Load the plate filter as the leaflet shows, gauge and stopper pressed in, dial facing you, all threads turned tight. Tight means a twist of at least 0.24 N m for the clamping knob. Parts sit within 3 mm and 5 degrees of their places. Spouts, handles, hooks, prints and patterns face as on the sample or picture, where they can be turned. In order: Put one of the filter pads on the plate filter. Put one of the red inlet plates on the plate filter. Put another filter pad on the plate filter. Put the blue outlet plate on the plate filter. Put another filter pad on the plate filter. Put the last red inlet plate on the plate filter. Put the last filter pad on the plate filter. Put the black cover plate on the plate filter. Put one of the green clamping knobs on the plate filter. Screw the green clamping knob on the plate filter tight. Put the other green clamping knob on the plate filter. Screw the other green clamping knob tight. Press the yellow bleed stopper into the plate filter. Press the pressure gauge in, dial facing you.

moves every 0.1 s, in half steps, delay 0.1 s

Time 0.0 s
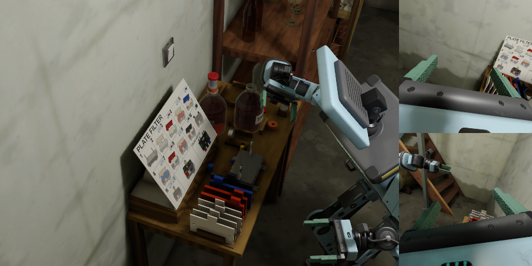C545 R566787561485507401411456510110e580837670 L575805443400506501501503600110e695824409

hold
R500496500 L500496500
R502488501e500488500 L500486500e504476500
R502476501e503478499 L502474501e508456502
R502464501e503466499 L502464501e510444503
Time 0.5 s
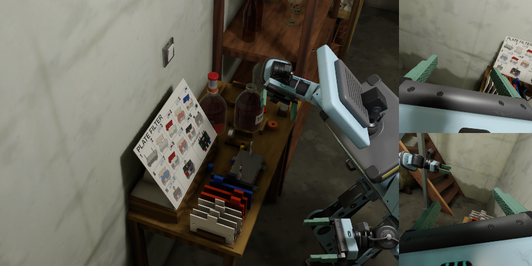C545 R566785561485507401411456510110e580836670 L575802443400506501501503600110e696821409

R500456500499500502500e501458498 L500458500499500502500e508432502
R500448500e496454495 L500448500e510420503
R502448501e496454495 L502448501e509420505
R502458501e499460497 L502456501e509430505
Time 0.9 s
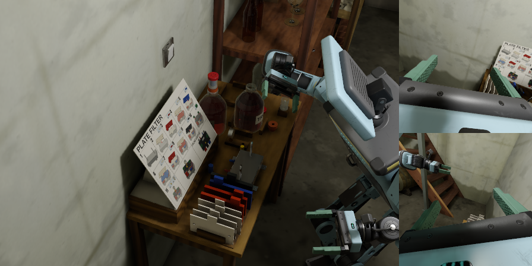C545 R566774561485506401411456510110e580827669 L575792444400505501501504600110e698806410

R500466500e501466498 L501464498e509436505
R500468500e504470497 L501468498e507440504
R500460500e504462497 L500458500e508426506
R502458501e504458500 L500458500e507422508
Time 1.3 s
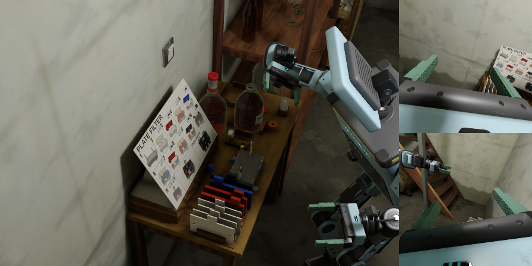C545 R567766561485506401411456510110e580819669 L575783443400505501501504600110e700792411

R502464501499500502500e506464501 L502466501500500500500e506436505
R502464501e507464499 L503464499e506438505
R502460501e507460499 L503458499e505434507
R502462501e507462499 L502462501499500502500e503438506
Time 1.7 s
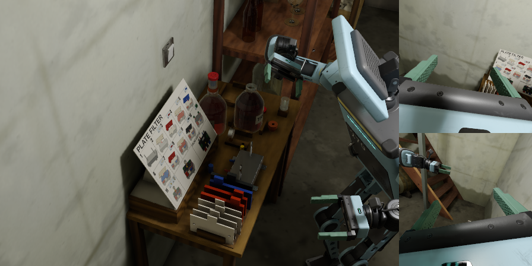C545 R567757561485506401411455511110e581811669 L576774444400505500501504600110e701776412

R500462500e508462497 L500462500e503438506
R500460500e512460499 L500460500e503434508
R500462500e513458500 L502460501e503430508
R502462501e514460498 L502462501e503430508
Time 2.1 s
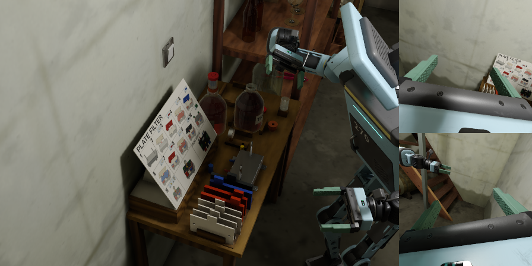C545 R567748561485506401411455510110e583802669 L576765444400504501501504600110e702762414

R500462500e514460498 L500462500e502428510
R498464499e515462497 L498466499501500498500e501428512
R496474498e520466497 L496476498e496434512
R495486497501500498500e523474499 L496488498501500498500e493444510
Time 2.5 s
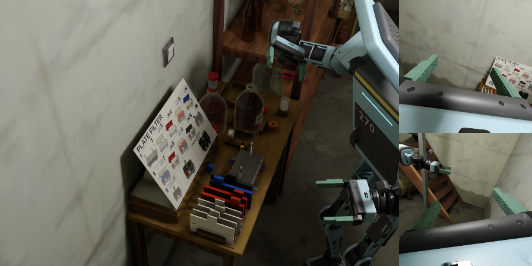C545 R567740561486505401411455510110e586794668 L576757444400504501501504600110e702747416

R491500495502500496500e514488498 L495504497502500496500e492464507
R492506498e504498497 L495510497
Re498502499
R504494502
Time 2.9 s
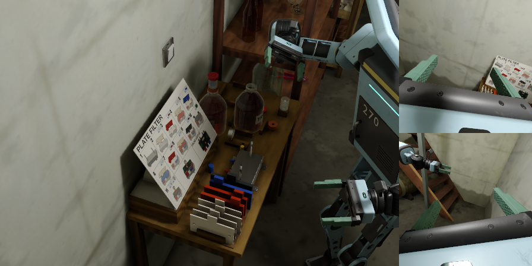C545 R565741560486507401410457510110e589791668 L574758443400506501501503600110e701739418

hold
hold
B502503495
B509509483
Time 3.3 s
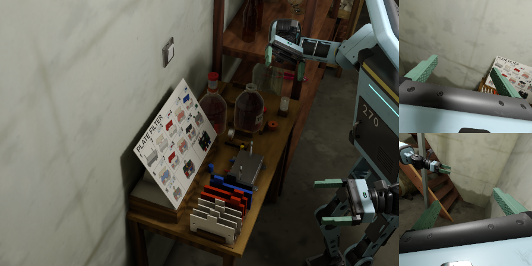C545 R566740561486507401411456510110e589791668 L575758444400506501501503600110e701739418

B517516468
B524523455
B528528447
B529529445
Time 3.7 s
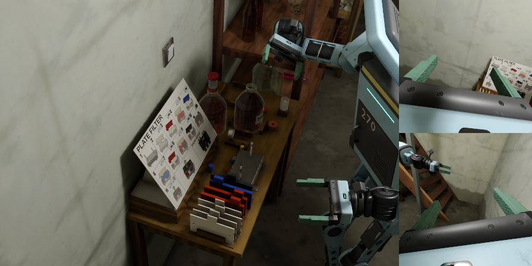C545 R562740562475506403412456520110e595791667 L558757445401506511512503599110e685739408

R500498500 B527526449
B522521459
B515514471
B506506486
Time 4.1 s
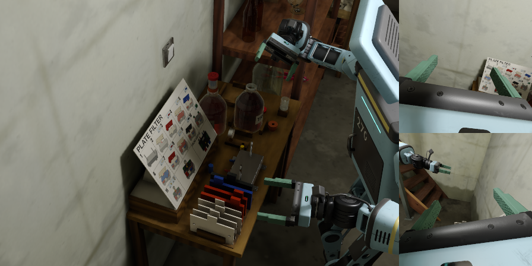C545 R556740564462507408416456532110e605791662 L536758448404506526526503597110e654739393

R506498505500500500500 B501501492
B500500483
R504498502 B501500468
B502502454
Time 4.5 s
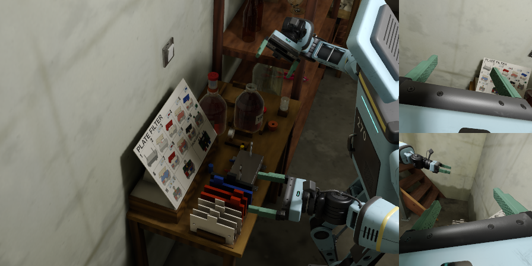C545 R558740569457507410418456536110e610791663 L532757454405506530531503595110e646739392

B503503443
B504503434
B504503429
B504503427
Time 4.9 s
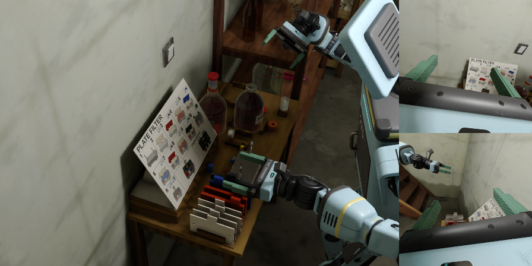C545 R564740585442507419425456550110e631791668 L518757477412506547547503588110e622739395

B504503428
B504503433
B503502440
B502502449
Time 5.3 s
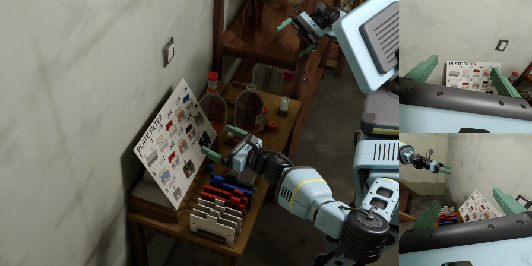C545 R576740602426507433438456565110e659791670 L507757506424506564565503576110e591739405

B502501461
B501501475
B501500489
hold
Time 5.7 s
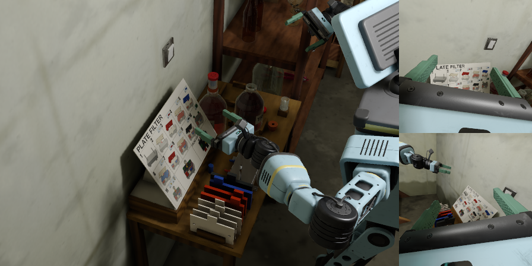C545 R583740610419507441445456571110e675791668 L505757522431506572572503569110e575739413

hold
L500500500
hold
hold
hold
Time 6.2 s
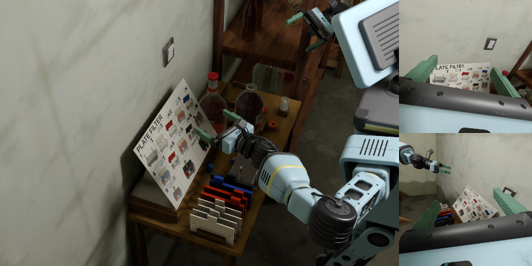C545 R583740610419507441445456571110e676791668 L505757522431506572572503569110e575739414

hold
L497500496501498498500
L488502485505494496500
L475504466509486491500
L463510447514478487500
L451518429516472482500
